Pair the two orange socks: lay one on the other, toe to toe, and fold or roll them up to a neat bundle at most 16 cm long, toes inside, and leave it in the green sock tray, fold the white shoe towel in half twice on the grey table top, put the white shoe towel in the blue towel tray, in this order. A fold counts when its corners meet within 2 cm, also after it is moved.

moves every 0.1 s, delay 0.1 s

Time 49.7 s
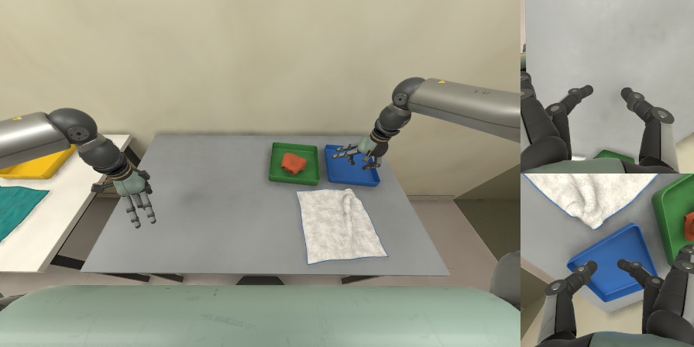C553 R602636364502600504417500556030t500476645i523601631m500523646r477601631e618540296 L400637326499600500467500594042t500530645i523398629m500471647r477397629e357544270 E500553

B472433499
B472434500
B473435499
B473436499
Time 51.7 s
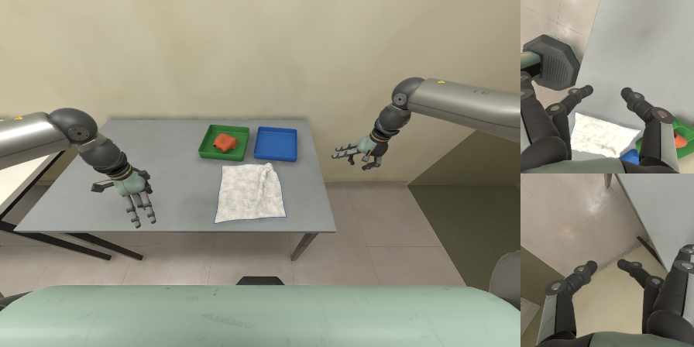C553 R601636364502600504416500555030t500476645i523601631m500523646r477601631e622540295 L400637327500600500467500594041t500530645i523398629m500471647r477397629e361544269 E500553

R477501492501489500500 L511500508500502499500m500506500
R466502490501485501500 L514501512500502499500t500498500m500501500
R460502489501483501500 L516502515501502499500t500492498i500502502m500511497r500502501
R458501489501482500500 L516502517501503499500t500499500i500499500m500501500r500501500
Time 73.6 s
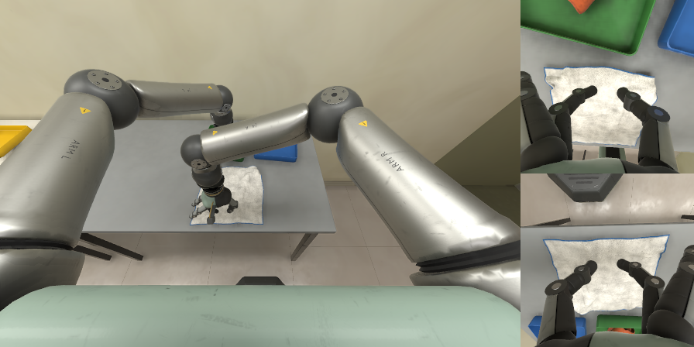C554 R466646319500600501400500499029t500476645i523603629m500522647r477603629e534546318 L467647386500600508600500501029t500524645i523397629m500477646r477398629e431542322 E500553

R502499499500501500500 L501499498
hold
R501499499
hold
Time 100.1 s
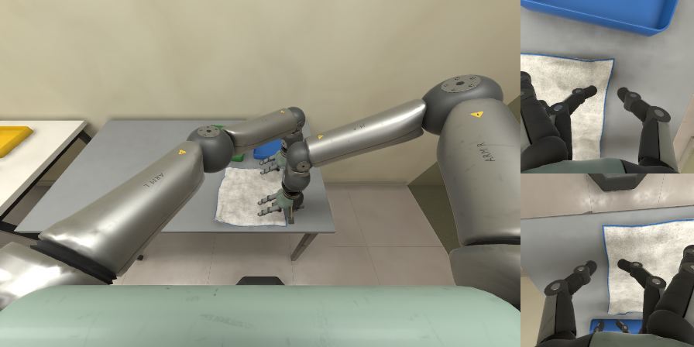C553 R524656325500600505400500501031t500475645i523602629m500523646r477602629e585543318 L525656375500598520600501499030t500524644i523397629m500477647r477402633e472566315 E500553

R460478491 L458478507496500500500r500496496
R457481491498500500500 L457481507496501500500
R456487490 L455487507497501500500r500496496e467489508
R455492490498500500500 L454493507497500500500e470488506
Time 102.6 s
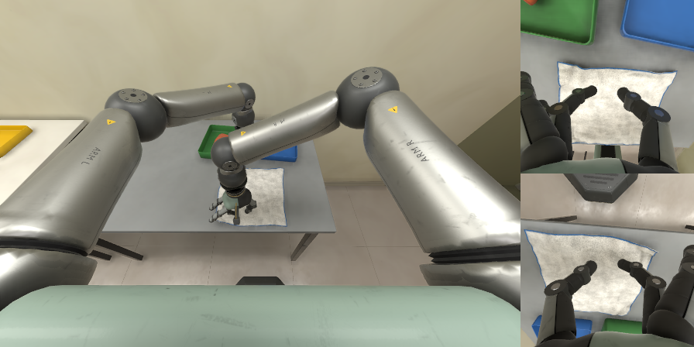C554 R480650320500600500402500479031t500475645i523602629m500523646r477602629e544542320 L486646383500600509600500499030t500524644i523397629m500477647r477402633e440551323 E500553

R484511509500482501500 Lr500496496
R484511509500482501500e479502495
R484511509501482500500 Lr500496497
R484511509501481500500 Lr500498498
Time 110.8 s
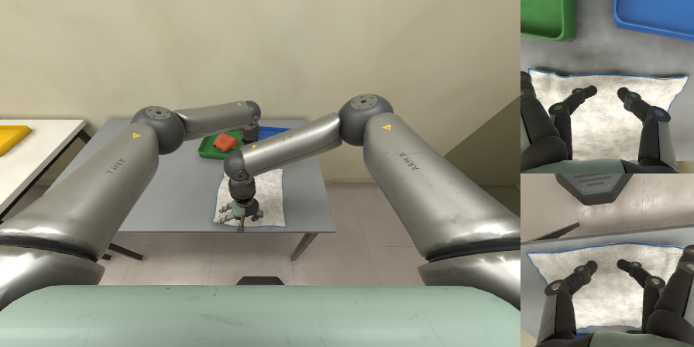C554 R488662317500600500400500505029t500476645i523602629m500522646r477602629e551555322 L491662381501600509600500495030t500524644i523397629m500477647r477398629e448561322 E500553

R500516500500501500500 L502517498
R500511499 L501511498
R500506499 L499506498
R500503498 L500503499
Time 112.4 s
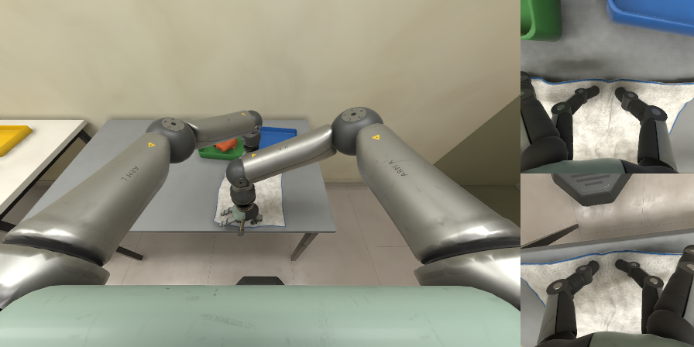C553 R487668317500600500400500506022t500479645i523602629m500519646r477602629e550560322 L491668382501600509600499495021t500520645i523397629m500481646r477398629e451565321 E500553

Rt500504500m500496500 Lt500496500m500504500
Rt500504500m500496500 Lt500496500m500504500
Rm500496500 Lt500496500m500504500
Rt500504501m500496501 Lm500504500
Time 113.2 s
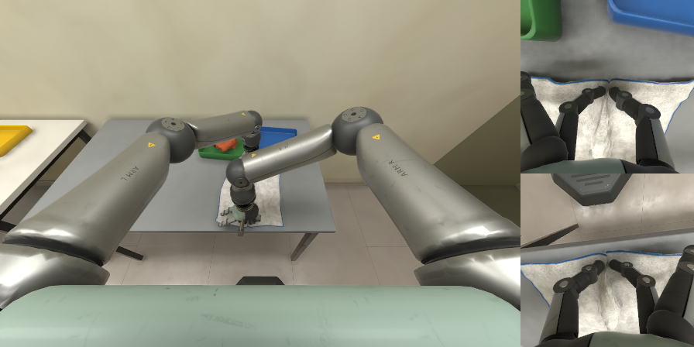C553 R487668317500600500400500506004t500488645i523602629m500509647r477602629e550560322 L491668382501600509600499495002t500511645i523397629m500491647r477398629e451565321 E500553

Rt500504500m500495500 Lt500495500m500506500
Rt500503500m500494500 Lt500499499m500502499
Rt500505498i500499501m500492497r500499501 Lt500494498i500502502m500510496r500502501
Rt500511495i500496504m500484492r500496504 Lt500488495i500505505m500517492r500506505
Rt500515493i500494505m500478488r500494505 Lt500485493i500506505m500522489r500506505
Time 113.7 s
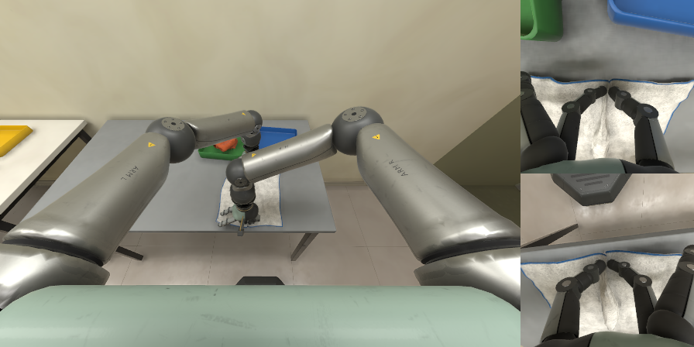C553 R487668317500600500400500506000t500489646i523602630m500507647r477602630e550559322 L491668382501600509600499495000t500510645i523398630m500493647r477399630e451565322 E500553

Ri500493505m500479489r500493505 Li500506505r500506505
Ri500494505r500494505 Li500506505r500506505
Ri500493505r500493505 Li500506505r500507505
Ri500493504r500493504 Li500507505r500507504
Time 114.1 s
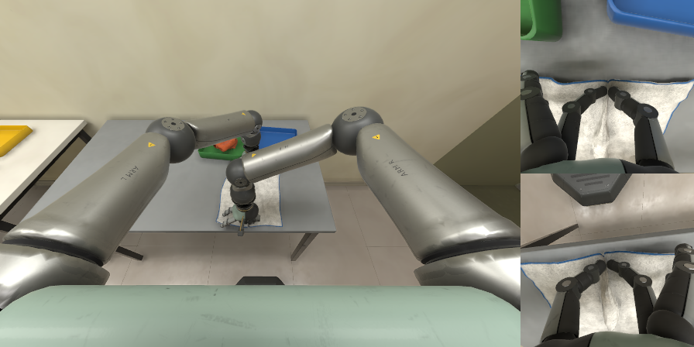C553 R487668317500600500400500506000t500490645i523595636m500507647r477595636e550560322 L491668382501600509600499495000t500510645i523405636m500493647r477406636e451565321 E500553

R501501499i500493504r500493504 L498502498r500507504
R500497499i500493504r500493504 L497498497r500507504
R498491500i500493504r500493504 L496492497i500503502r500507504
R495482500i500493504r500493504 L494481498i500503502r500507504
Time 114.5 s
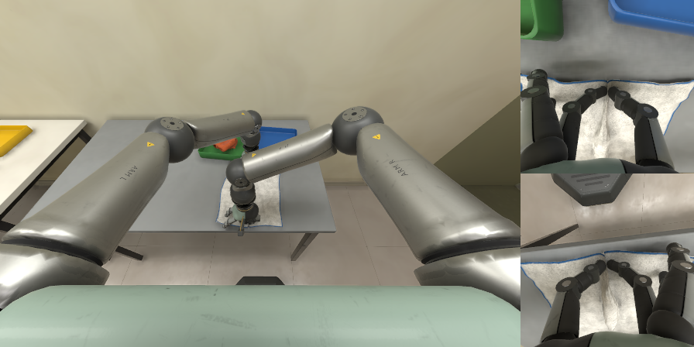C553 R487667317500600500400500506000t500490645i523586641m500506647r477586641e550558321 L491667381501600508600500495000t500510645i523411640m500494647r477415641e449564321 E500553

R492474498i500494503r500494503 L492471497r500507503
R490468497 L490466495i500501500
R489465496i500497501r500497501 L487464494
R487463493500499500500e490469498 L484463493500499500500i500501500
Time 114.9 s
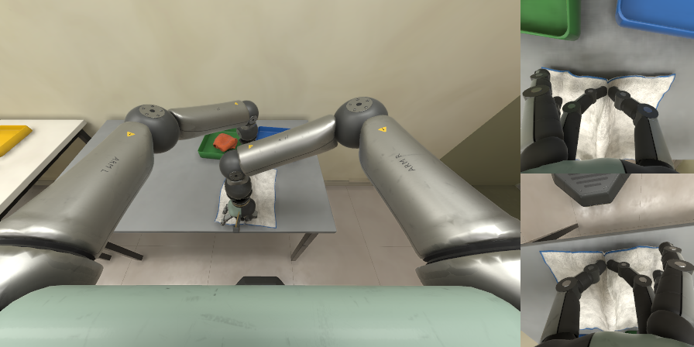C553 R484656317500600500400500506000t500490645i523579645m500506647r477579645e549551322 L487655381501600509600500495000t500510645i523414642m500494647r477422645e440555323 E500553

R485462491500498500500e484462496 L482460491i500504502
R483462489e484468495 L478461488500499500500i500505502e472471496
R481464486500499500500e483471493 L476465485500498500500i500505502e473466494
R480468484500498500500e480470491 L475469483i500504502e474468492
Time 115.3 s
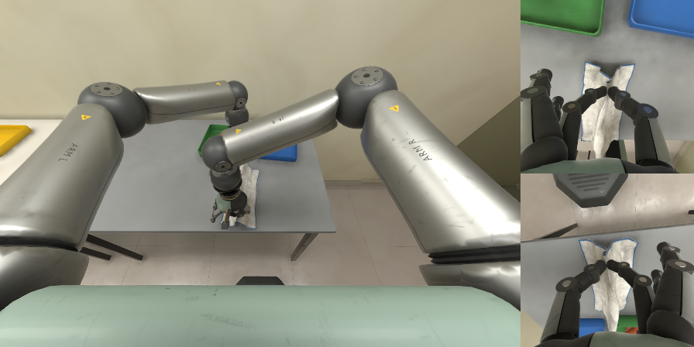C554 R477639313500600500400500504000t500490645i523578645m500506647r477578645e542536319 L479639377501600509600500497000t500510645i523419643m500494647r477423645e426541321 E500553

R480474483500498500500e480477491 L476474483499498500500i500503501
R485482486500498500500 L481482487
R490488491 L489489492
R496494496 L496494496
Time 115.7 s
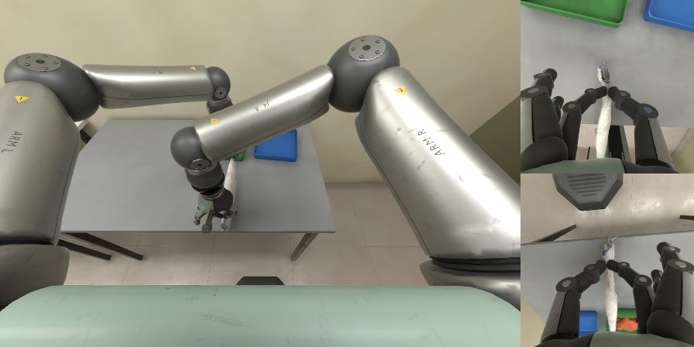C553 R469630307500600500400500501000t500490645i523578645m500506647r477578645e536529317 L469630371501600509600499499000t500510645i523422645m500494647r477423645e417535318 E500553

hold
R502499499
hold
hold
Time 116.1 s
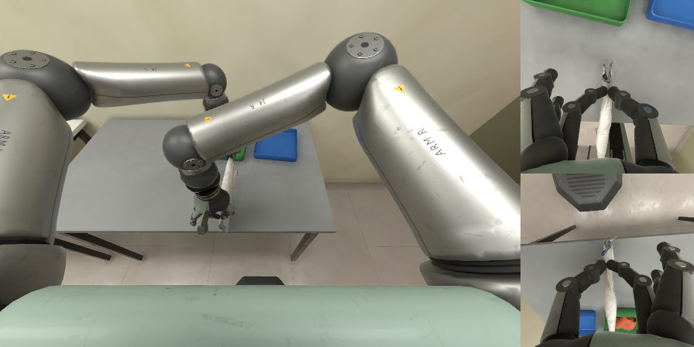C553 R468629306500600500400500501000t500490645i523578645m500506647r477578645e535529316 L469629370501600509600499499000t500510645i523422645m500494647r477423645e416534318 E500553

R502502499 L502502498
R506506499 L506506498500499501500
R513512499 L513512499
R520518499 L521518500
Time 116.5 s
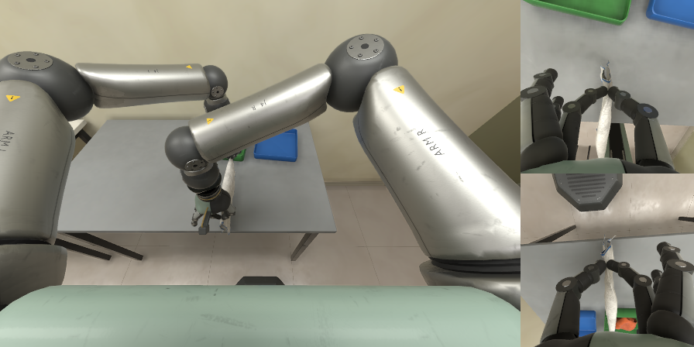C553 R470631306500600500400500501000t500490645i523578645m500506647r477578645e538531317 L470631370500600509600500500000t500510645i523422645m500494647r477423645e419536319 E500553

R526523498 L526522500
R529524498 L529524500
R531524499 L531524500
R533523499500500499500 L532523499
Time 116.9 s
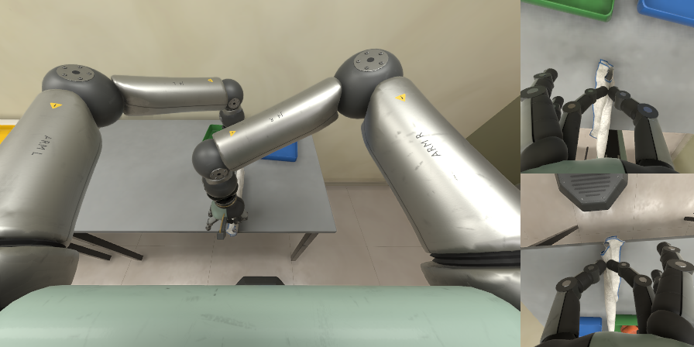C553 R479639306500600500400500501000t500490645i523578645m500506647r477578645e543535320 L479639371500600508600500500000t500510645i523422645m500494647r477423645e427541321 E500553

R533523498e522511504 L532523499
R532523498e525511504 L533523499
R532523499e526513503 L532523499
R532523499e526513502 L532523500
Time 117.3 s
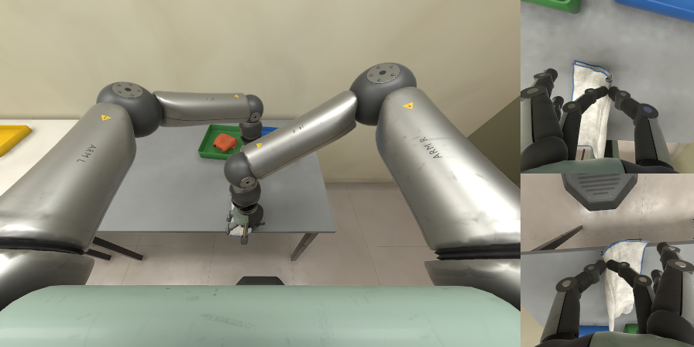C553 R494651306500600500400500501000t500490645i523578645m500506647r477578645e556542322 L495651371500600508600500500000t500510645i523422645m500494647r477423645e444551323 E500553

R531523499e525513501 L531523500
R529522499e524514500 L530521499
R525519499e522512500 L525519498
R520516499500500500500e518510499 L520516499
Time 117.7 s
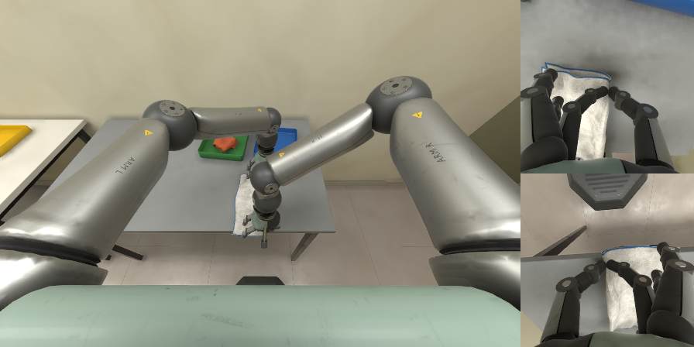C554 R507661306500600500400500501000t500490645i523578645m500506647r477578645e566547322 L508661371499600508600501500000t500510645i523422645m500494647r477423645e459558320 E500553

R514512500e513508499 L514512500
R508509498e508507499 L508509498
R504502500e504501500 L503502500
R501501499
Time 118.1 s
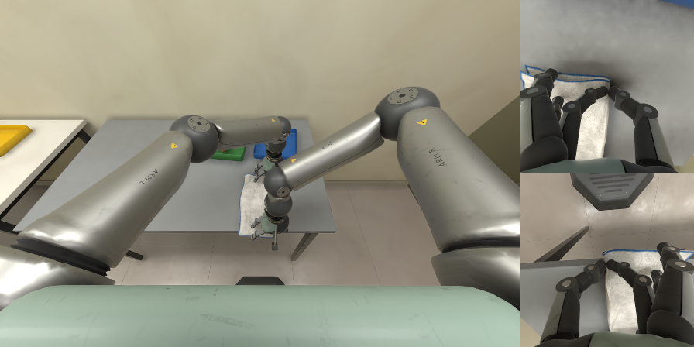C554 R513666306500600500400500501000t500490645i523578645m500506647r477578645e569550321 L514666371500600508600501500000t500510645i523422645m500494647r477423645e466563318 E500553

L499499498
hold
hold
hold
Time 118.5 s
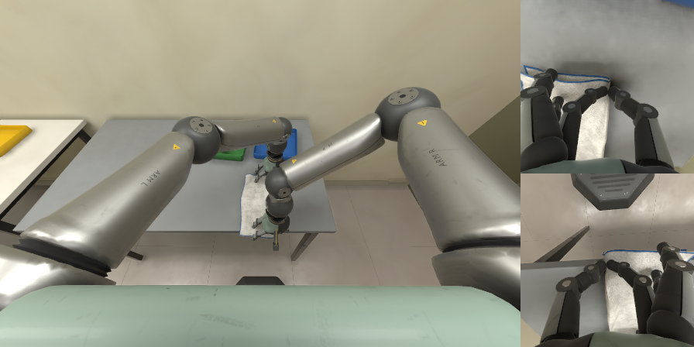C553 R513666306500600500400500501000t500490645i523578645m500506647r477578645e569550322 L514666371500600509600500500000t500510645i523422645m500494647r477423645e466563318 E500553

R499499499
R497499500 L498499499
L497499499
hold
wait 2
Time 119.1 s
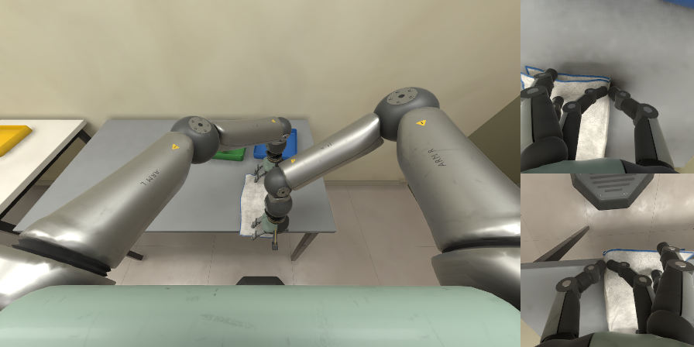C553 R513666306500600500400500501000t500490645i523578645m500506647r477578645e569550322 L513666371500600509600500500000t500510645i523422645m500494647r477423645e465563318 E500553

R502499499t500512495i500501500m500482491r500501500 L502499499t500488495i500499500m500518491r500498500
R504499499t500496499i500510495m500500497r500510495 L504499499t500504499i500491496m500500497r500491496
R505500499t500474501i500514492m500526501r500514492 L504499498t500526501i500485492m500474501r500482490
R505500499t500468500i500517489m500538500r500517489 L504499498t500535500i500482489m500462500r500482488
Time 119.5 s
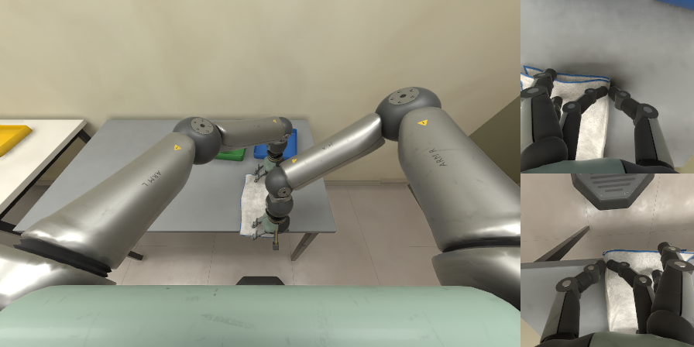C553 R514666306500600500400500501000t500489645i523580644m500506647r477580644e570550322 L514666372500600509600500500000t500510645i523420644m500493647r477420644e467563318 E500553

R504499499t500468500i500516489m500535501r500516489 L504499499t500532500i500485490m500465501r500485489
R504499499t500480499i500512491m500520499r500512491 L505499498i500489491m500480499r500490492
R505499499 L505499498
R504498499 L504498498
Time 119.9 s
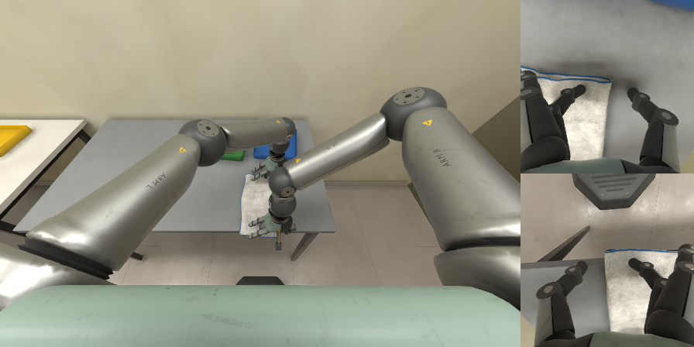C553 R516666306500600500400500501069t500456646i523601631m500543647r477601631e573549321 L517666371500600509600500500070t500544645i523400631m500456647r477399630e470564317 E500553

R502492499501498500500 L500493495500498499500i500496496
R500485498502496500500 L495486492501497498500i500496496
R498478498503492499500 L489479486501494497500
R497476499504489498500e492476500 L485475479501491496500
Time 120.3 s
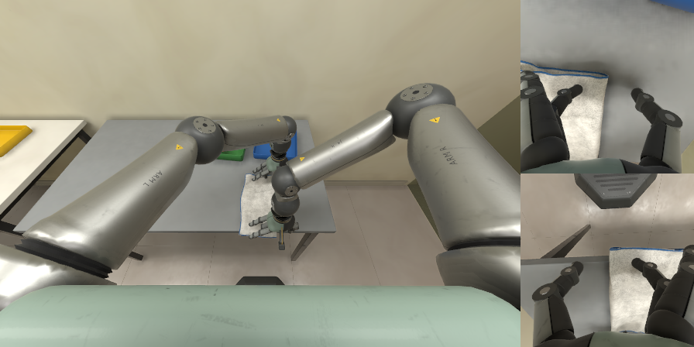C554 R517663306500600501400500498074t500454645i523602629m500545647r477602629e573547321 L517664370500600509600499502074t500546645i523401633m500455647r477398629e466561318 E500553

R497480498505486497500e486480500 L481478475501488494500
R497485498506484497500e486485500 L478484472501486493500i500496496
R498488498507483497500 L476487471501485493500
R498490499507483498500 L477488471501485493500
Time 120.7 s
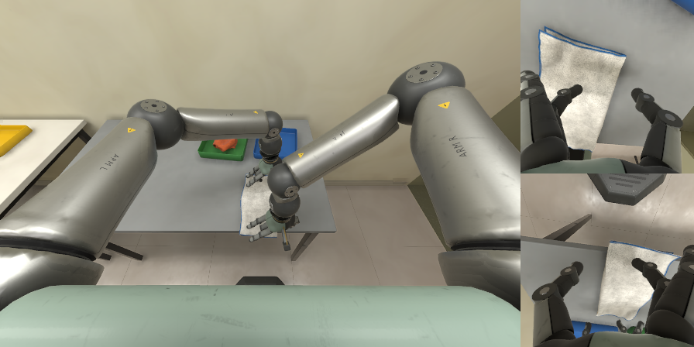C553 R516654306502600509403504478074t500453645i523602629m500545647r477602629e569538321 L510655360507599512598491519074t500547645i523402633m500455647r477398629e444556323 E500553

R498492498507483498500 L478491470501484493500
R498493498507483497500 L479493470501484493500i500496496
R498495498506483497500 L481495470501485493500
R498498498506482498500 L483498470501485492500
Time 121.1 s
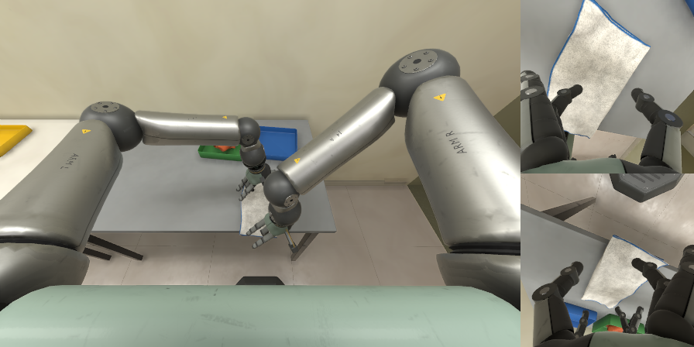C553 R515650306502598521413512452074t500453645i523602629m500545647r477602629e561534321 L499651347515597518587479544074t500547645i523402633m500455647r477398629e419557320 E500553

R499500499507483498500 L484499471501485493500i500494494
R499500499507483498500e485498499 L485500471501484493500
R499499498507483498500 L485500470502484493500
R498499498507483498500 L485500470502485493500i500496496e477507488
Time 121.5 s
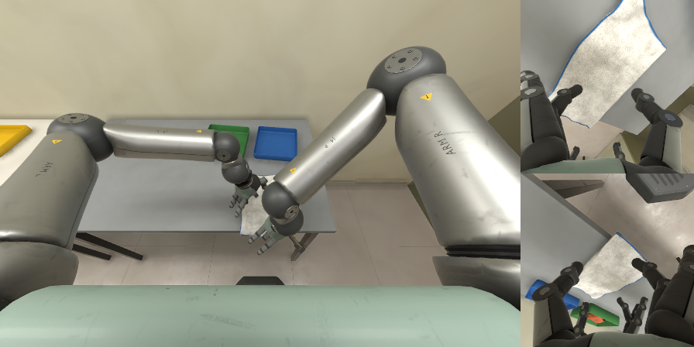C553 R514650306499595530429521432074t500453645i523602629m500545647r477602629e556533321 L493650335521595524572468562074t500547645i523401632m500455647r477398629e406561315 E500553

R499500498506483498500 L485500470501485493500e478506488
R499500498506483498500 L486500471501485493500
R499502498507483498500 L489502474502485493500
R499503498507483498500 L492504475502484493500
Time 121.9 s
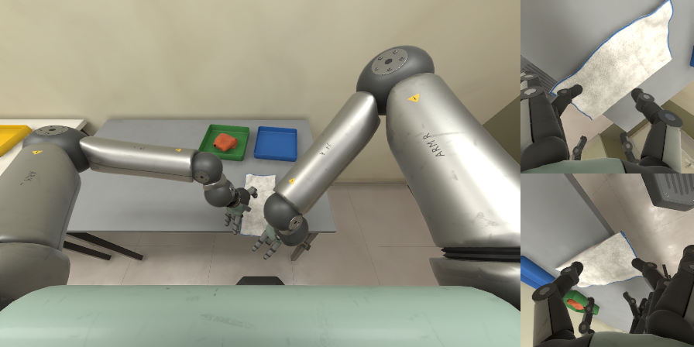C553 R514650306493592538450530419074t500453645i523602629m500545647r477602629e552535321 L486651323525592532552460576074t500547645i523401633m500455647r477398629e397565310 E500553

R500505499507483497500e500512502 L497505478501484493500i500496496
R500508499507483498500e510522504 L501507480501485493500
R500509498507483498500e519528503 L504509481501485493500
R501508498506484498500e528531503 L504509482502484494500e512519503
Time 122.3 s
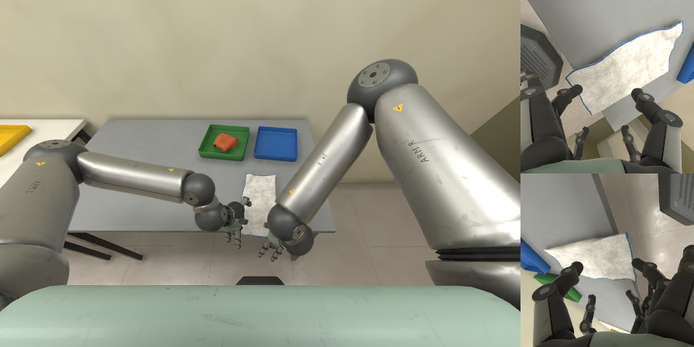C553 R513654306486588545473540412074t500453645i523602629m500545647r477602629e555544322 L485654314526588540528454584074t500547645i523402633m500455647r477398629e397573308 E500553

R500508499506484498500e534530501 L504509483502485494500i500496496e517519504
R500508498506485499500e539527499 L504508484502486494500e517520503
R500505498505488499500e535518497 L503505488501489495500e514516501
R500503498503492499500e528512496 L502503491501493497500
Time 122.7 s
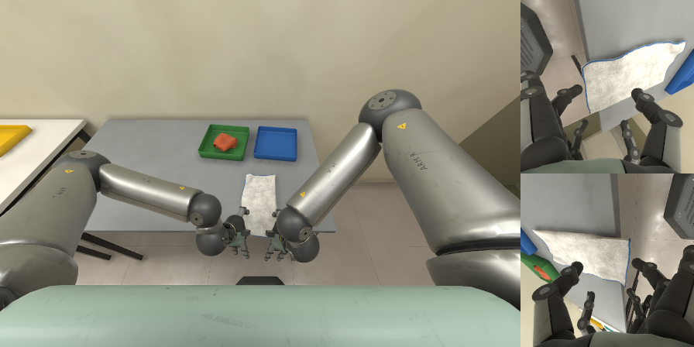C553 R513657306478585548495548413074t500453645i523602629m500545647r477602629e568554322 L486657307525584547505450587074t500547645i523402633m500455647r477398629e404581309 E500553

L501501495i500496496
L500500498500499500500i500494494
hold
L500499499i500496496
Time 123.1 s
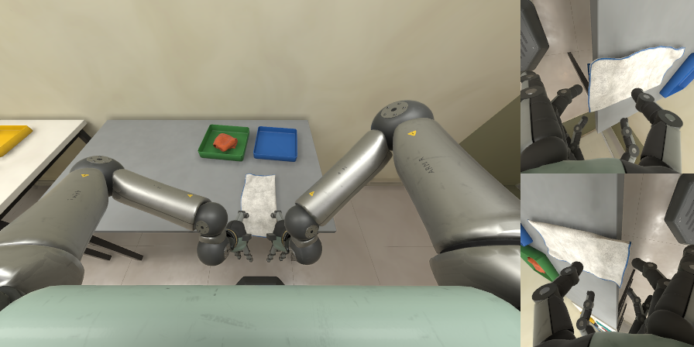C553 R513658306476584548499550413074t500453645i523602629m500545647r477602629e571556322 L486658306525584549500450586074t500547645i523402633m500455647r477398629e406582309 E500553

Li500496496
hold
Li500496496
L502499499
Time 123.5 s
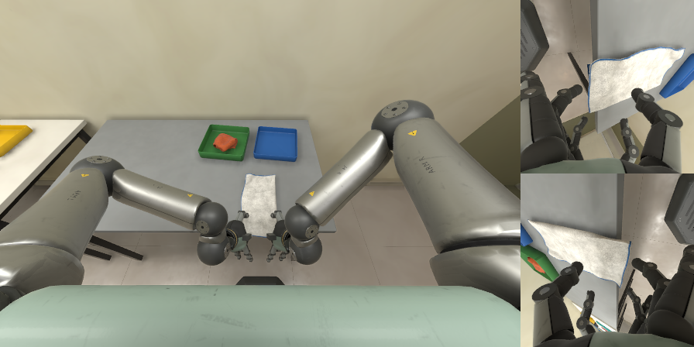C553 R513658306476584548499550413074t500453645i523602629m500545647r477602629e571556322 L486658306524584549500450586074t500547645i523402633m500455647r477398629e406582309 E500553

R500499498
L502499498
Li500496496
hold
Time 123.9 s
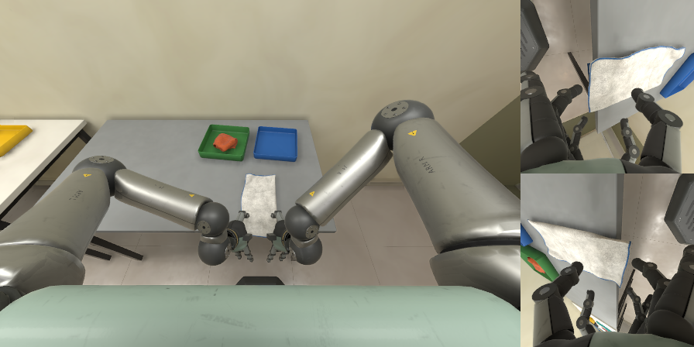C553 R513658306476584548499550413074t500453645i523602629m500545647r477602629e571556322 L487658306525584549500450586074t500547645i523402633m500455647r477398629e407583310 E500553

L500498499
R500500498 L500500498499500500500
R500503498e510509498 L500504497498500500500i500496496
R500509498501500500500e516518496 L499509496497500500500
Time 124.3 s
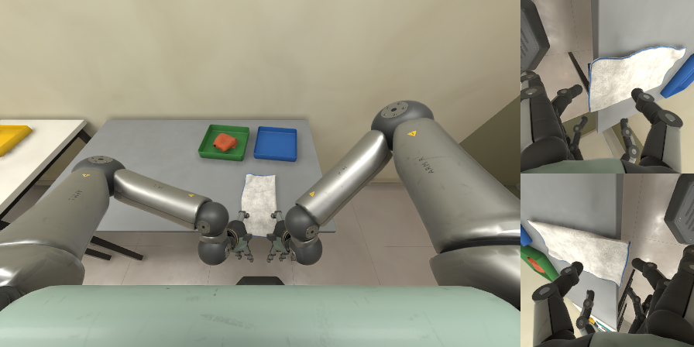C553 R513659306476584548499550413074t500453645i523602629m500545647r477602629e573557321 L487659306524584548500451587074t500547645i523402633m500455647r477398629e405583309 E500553

R499515497e521523494 L499514495495500500500
R499519496e522522493 L498517494494500500500
R499519496e514514496 L499518494493501500500i500496496
R499516497e502505500 L499516494494501500500
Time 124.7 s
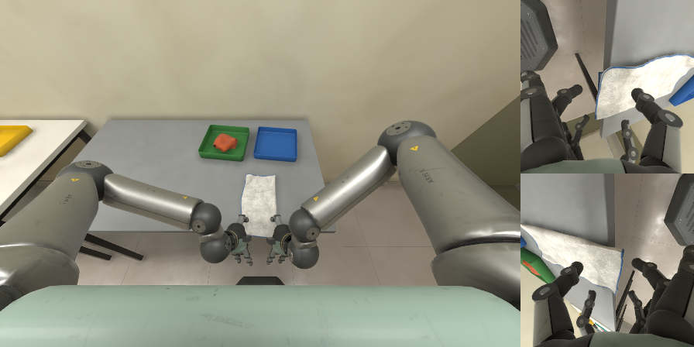C553 R513667305476584549499550414074t500453645i523602629m500545647r477602629e580567318 L486667304524588540500459591074t500547645i523402634m500455647r477398629e399583305 E500553

R499511498500499500500e495497502 L499510496496500500500
R499506498e495495503 L499505497497500500500
Re498497501
L500500499i500496496
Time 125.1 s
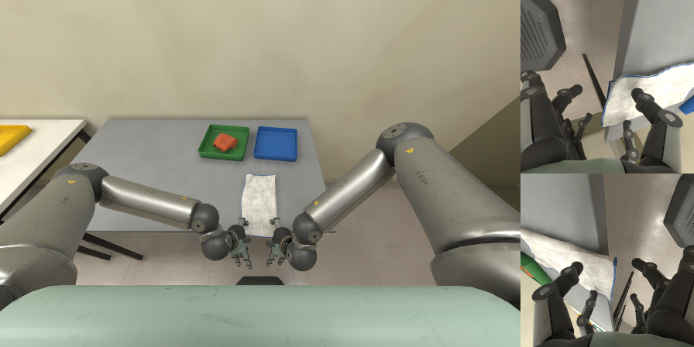C553 R513670304476584549500550414074t500453645i523602629m500545647r477602629e579567319 L485670303524590536500463593074t500547645i523403634m500455647r477398629e398583305 E500553

hold
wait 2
Li500496497
L500500500
hold
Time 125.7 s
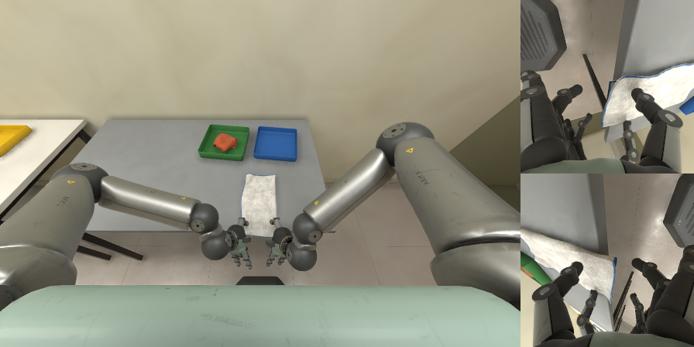C553 R513670304476584549500550414074t500453645i523602629m500545647r477602629e579567319 L485670303524590536500463593074t500547645i523402633m500455647r477398629e398583304 E500553

Li500496496
L500499499
Li500496497
Li500498498
L500500499i500496497
